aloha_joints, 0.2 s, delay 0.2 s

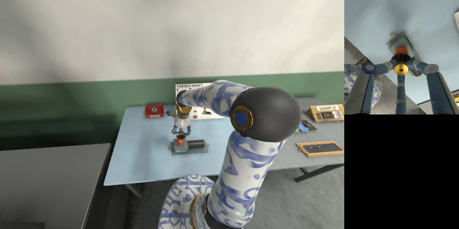R joints 11 12 29 116 -7 53 82, 426 104 182, 0 1 -100, 51 -86 0, 24, tips 0 -20 145, 17 10 145, -18 9 146. Torso joints 537. Base. Camera 21 152 744, 70 1 -71, 1 -100 0
[0.184, 0.218, 0.511, 2.030, -0.126, 0.922, 1.430, 0.17, 0.000, -0.020, 0.145, 0.017, 0.010, 0.145, -0.018, 0.009, 0.146, 0.537, 0.000, 0.000, 0.000]

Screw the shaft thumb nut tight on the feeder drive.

[0.124, 0.212, 0.442, 2.023, -0.106, 0.925, 1.824, 0.07, 0.000, 0.007, 0.129, -0.016, -0.008, 0.119, 0.016, -0.011, 0.119, 0.538, 0.000, 0.000, 0.000]
